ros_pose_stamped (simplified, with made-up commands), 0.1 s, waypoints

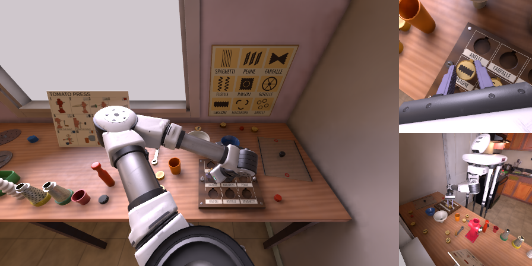R 586 -57 65, 38 35 -85, 67 -74 -1, 38. Base. Head 0 43. Camera 253 0 609, 73 0 -68, 0 -100 0
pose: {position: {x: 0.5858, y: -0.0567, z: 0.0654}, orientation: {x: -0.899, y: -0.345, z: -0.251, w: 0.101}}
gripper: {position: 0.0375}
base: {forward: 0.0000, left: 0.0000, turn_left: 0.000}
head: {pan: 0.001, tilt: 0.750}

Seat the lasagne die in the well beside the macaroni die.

pose: {position: {x: 0.5849, y: -0.0567, z: 0.0614}, orientation: {x: -0.899, y: -0.344, z: -0.251, w: 0.101}}
gripper: {position: 0.0280}
base: {forward: 0.0001, left: -0.0004, turn_left: 0.000}
head: {pan: -0.001, tilt: 0.749}
